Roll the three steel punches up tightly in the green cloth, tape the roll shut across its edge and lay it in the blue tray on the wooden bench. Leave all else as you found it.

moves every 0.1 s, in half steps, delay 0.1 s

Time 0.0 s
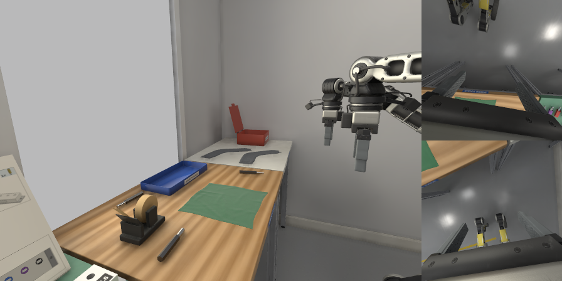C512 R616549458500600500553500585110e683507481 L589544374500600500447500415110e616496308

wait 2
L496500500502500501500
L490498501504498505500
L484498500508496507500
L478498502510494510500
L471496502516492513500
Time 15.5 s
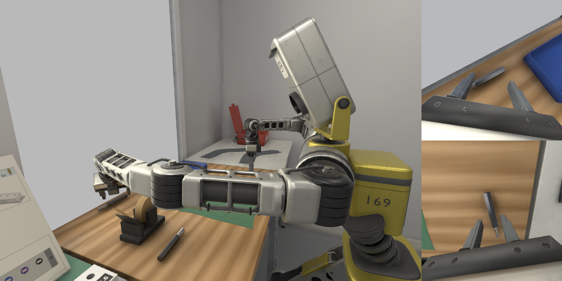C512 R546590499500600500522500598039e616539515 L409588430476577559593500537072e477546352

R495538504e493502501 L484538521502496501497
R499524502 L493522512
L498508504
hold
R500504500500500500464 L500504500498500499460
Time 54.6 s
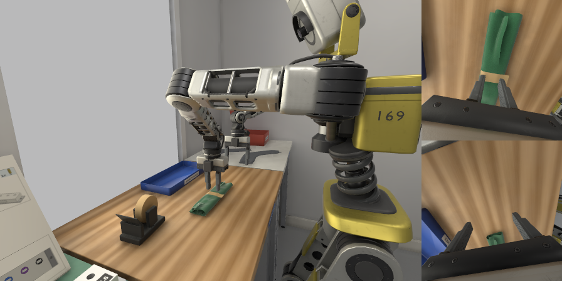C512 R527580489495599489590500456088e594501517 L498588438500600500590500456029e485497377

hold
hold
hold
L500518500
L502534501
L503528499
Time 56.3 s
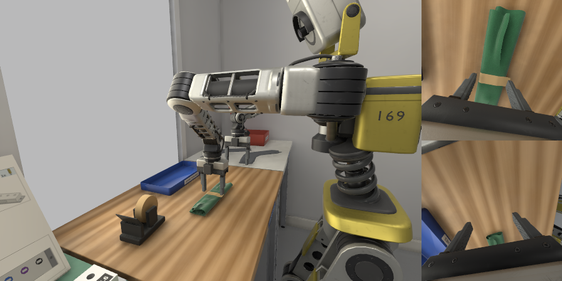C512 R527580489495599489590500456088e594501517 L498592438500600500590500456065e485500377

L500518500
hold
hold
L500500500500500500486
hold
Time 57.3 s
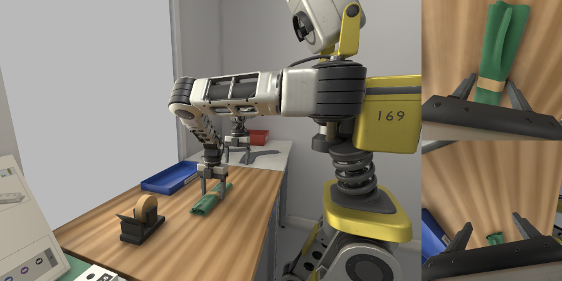C512 R527580489495599489590500456088e594501517 L498596438500600500590500456073e485502378

L500468500
R497502494 L498446495501500498500
R478508461496500503500e468498496 L486456472507500495500
R455516425493500505500 L474484447516500493500
R445520406490500506500 L470500433519500490500
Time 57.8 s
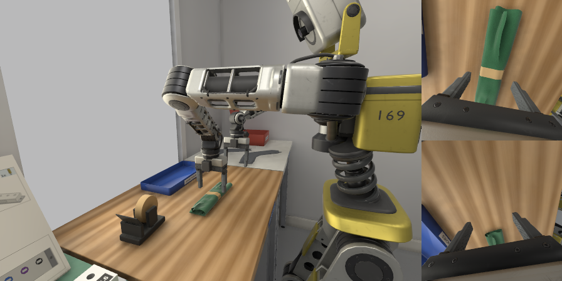C512 R524581484494599487590500456088e591501516 L496587434502600504590500456089e483497373

R443520405488500505500 L470498433519500490500
R446520407488500505500 L471496436519500490500e484498397
R448520412490500506500 L472498439519500490500e491500404
R467512443 L483500461513500493500e497504439
L494500485e500504479
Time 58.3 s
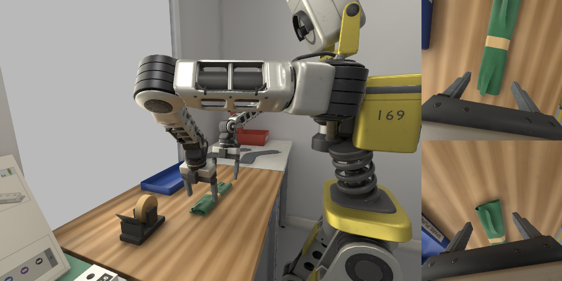C512 R509587460490597478590500456088e572506510 L488587417510597522590500456089e477496346

hold
hold
hold
hold
R496522503 L497522501
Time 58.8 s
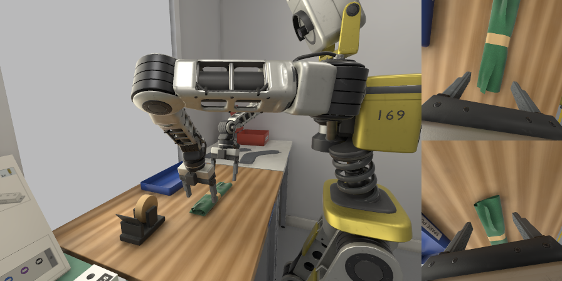C512 R509587459489597478590500456088e570507509 L488587416511597523590500456089e477496343

R491542504500500500492 L497542501500500500492
R494550503 L497550501
R496542503500500500473 L498542499500500500470
R500526500 L500526500
R499508497500500500490 L502508505500500500490
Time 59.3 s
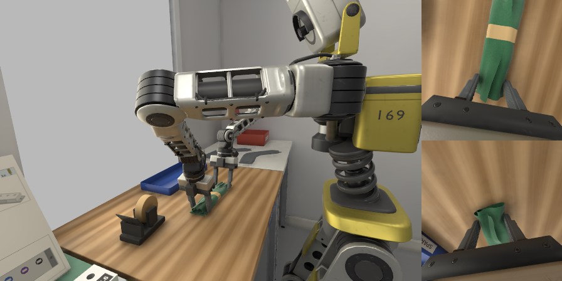C512 R508597460489597478590500456053e568512508 L488597416511597522590500456054e477502345

R498502495500500500490 L503502506500500500490
R496502495500500500490 L503502506500500500490
R497502494500500500490 L503502504500500500490
R496502495500500500490 L503502504500500500490
R497502496499500502490 L503502504500500500490
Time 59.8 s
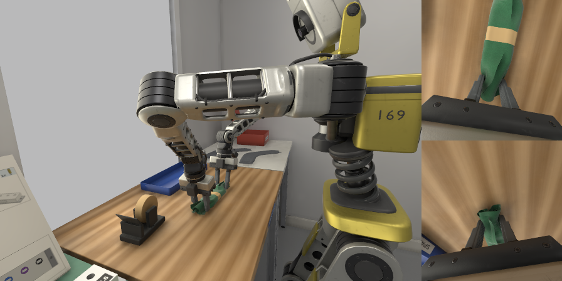C512 R507597458490597478590499456033e567512507 L488597418511597522590500456034e477502346

R498502499499500502490 L501502503500498500490
R500502500500500500490 L499502502500498500490
R500502500500500500493 L500502500500500500492
R500502500500500500494 L500502500500502500493
hold
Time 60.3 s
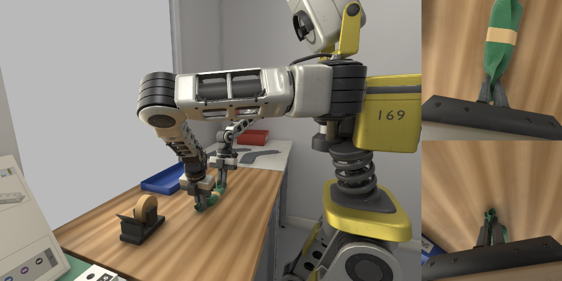C512 R507597458489597477590500457005e567512507 L489597418511597522590500456008e477503347

L500502500500500500500
hold
hold
L499502497
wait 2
R501482503e499484502 L500482500
R500460504 L498458499
R495440509 L494438506
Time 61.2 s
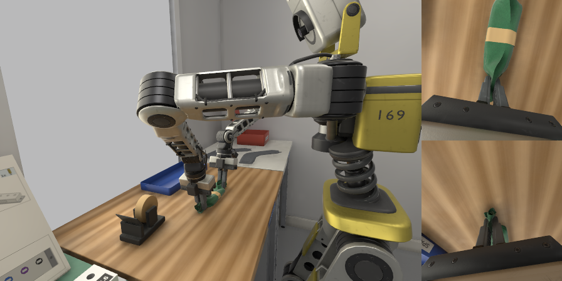C512 R507595458489597477590500457006e567511507 L489595418511597522590500456007e477502346

R489432517 L487432516
R474432534503500504500 L474434534501500503500
R461442549505500507500 L459444550502500508500
R448464570507500516500 L446464569507500516500
R439484581509500521500 L438484580511498522500e507494558
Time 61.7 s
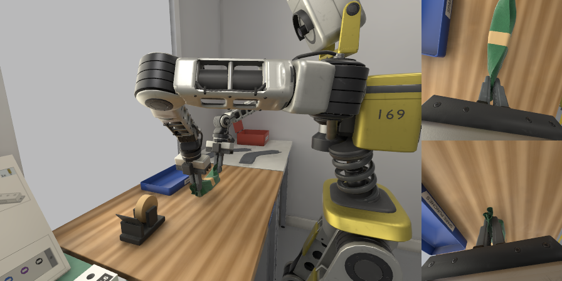C512 R502579465487597479590503457005e569504509 L483579425508597523590503456007e477494348

R437496586512500525500e504500502 L435494585513498523500e509500562
R435498585512500525500 L432496586513500523500
R436498583511500522500 L434498582511500522500
R438500580510498519500 L438498580511498522500
R438500580510498519500 L438498580510498519500
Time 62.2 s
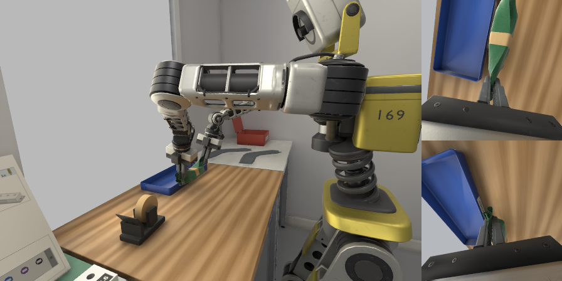C512 R485578487468594488587524458005e570504510 L466577447490594532587524458007e480496364

R439500578510500519500 L439500578510500519500
R441498575508500518500 L441500575510500519500
R449498568507500516500 L446498569508500518500
R468498542505500512500 L465498542505500512500
R490498515
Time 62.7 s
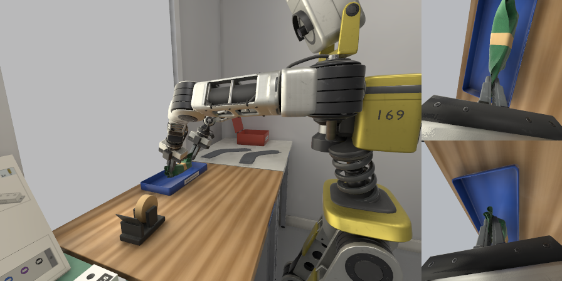C512 R469578507453588494583541461005e564509506 L451577467475588539582541461005e487505381

R500498500
hold
hold
hold
hold
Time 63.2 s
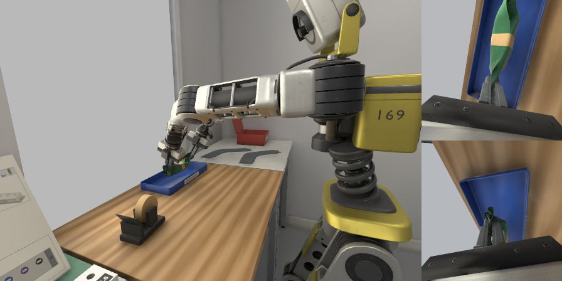C512 R468578509451587495582543462005e564510506 L449577469473588540581543461005e489506383

R500526500 L500526500
R500552500 L500552500
R500556500 L500558500
R500540500 L498542499
R503534499 L501534498
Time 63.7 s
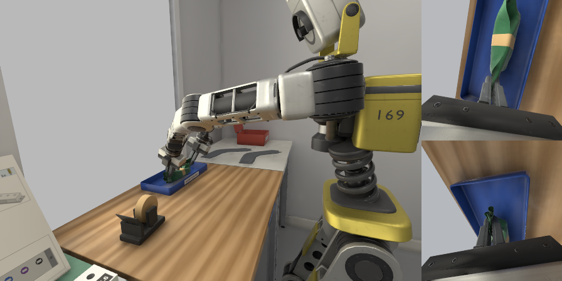C512 R468585509452587495582543462005e562515504 L449585469473588540582543461005e491512385

R502532501500500500515 L501534498502500501515
L502520501
R498500499500500500520 L502500501500500500524
R500490500 L502488501
R502490501 L500490500
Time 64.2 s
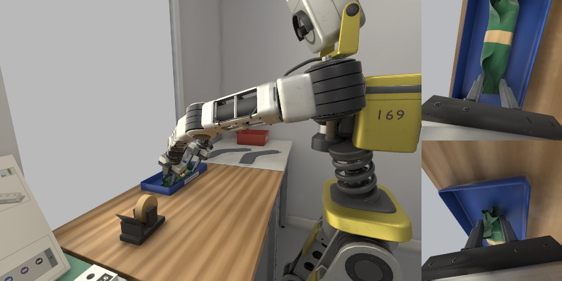C512 R468592509451587495582543462035e561518502 L449592469473587541581544461034e493516386

R500494500
L500498500
hold
hold
R515478506500500500503 L503478486500500500503
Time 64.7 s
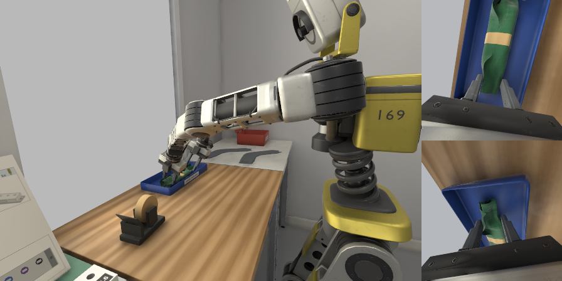C512 R468591509451587495582543462040e562517503 L449590469473587541581544461040e492515386

R530456512500500500506 L510456469500500500506
R539444512 L512444461
R538444505497500501511e544460531 L519444465504500497511
R545438497487500507500 L530436466513500493500
R551426487478500511511 L544426470522500489512e471436425
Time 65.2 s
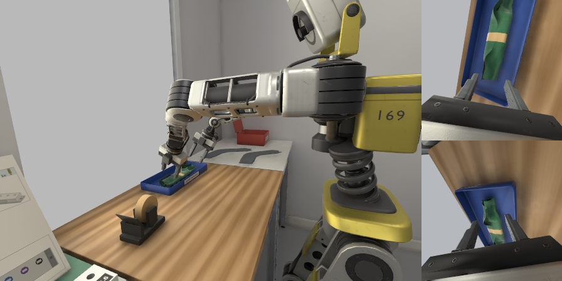C512 R476578511450587494581544461057e570510509 L453578461473586543582544463057e484504375

R555420478473500512500 L552420472526500487500e478438424
R555420475470500513512 L554422473527500485511
R555422475470500513500 L554424473528500486500
R550426475473500512500 L552426476526500487500
R531454485484498507500 L534452484516500491500
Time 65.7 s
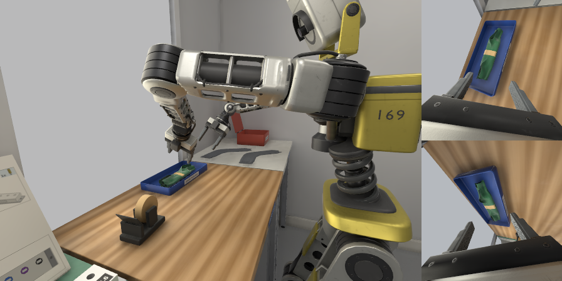C512 R489560506441577475576542451080e593505516 L465559454482577560586542472080e478489354

R510484494
L499502502
hold
hold
hold
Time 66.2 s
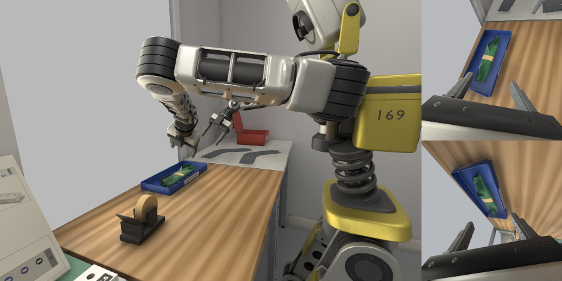C512 R493553504439573470575541449080e598504517 L469553452485574566588541475080e478488348

hold
hold
hold
hold
hold
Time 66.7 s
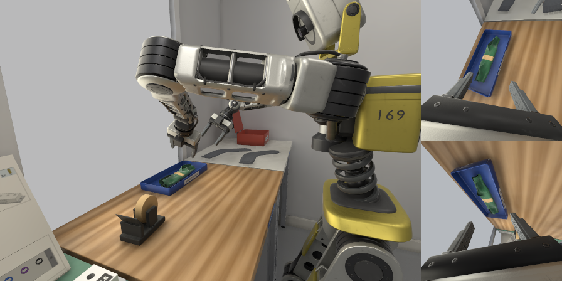C512 R493554504439573470575541449080e598504517 L469553452485574566588540475080e478488348

hold
hold
hold
hold
hold
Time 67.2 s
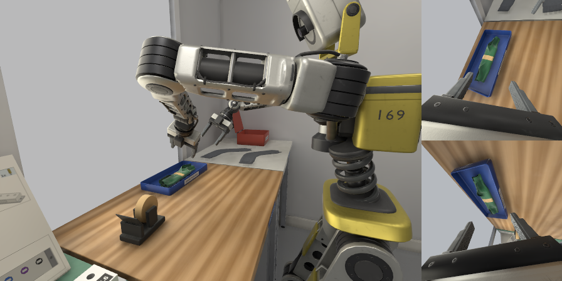C512 R493554504439573470575541449080e598504517 L469553452485574566588540475080e478488348

done
